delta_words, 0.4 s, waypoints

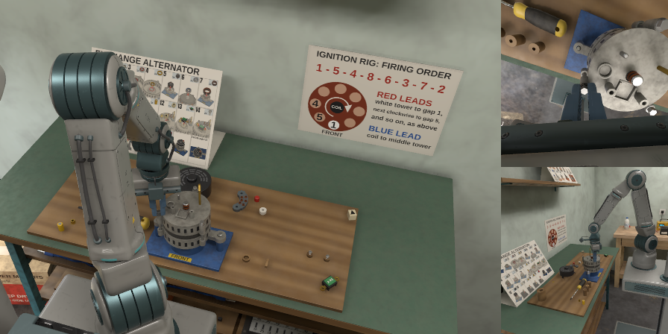R -180 925 867, 0 100 0, 99 0 17, 9. Base. Camera 1087, 3 67 74, 100 -4 0

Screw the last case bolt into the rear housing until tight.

R right 1 up 1 away 1 cw 52 close 9 B500500500
